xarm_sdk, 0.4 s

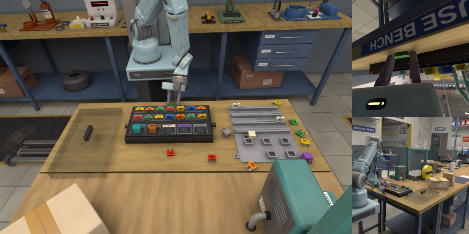R 436 167 876, 55 -17 -82, 29 96 0, 34. Base. Camera 1229 185 1485, -75 -3 -66, 1 100 -5
arm.set_servo_cartesian([435.6, 166.9, 876.1, -179.7, 34.9, 163.5])
arm.set_gripper_position(406)
base.move(0.0, 0.0, 0.0)

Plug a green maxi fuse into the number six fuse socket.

arm.set_servo_cartesian([435.7, 167.2, 875.6, -179.7, 34.9, 163.5])
arm.set_gripper_position(194)
base.move(0.0, 0.1, 0.0)
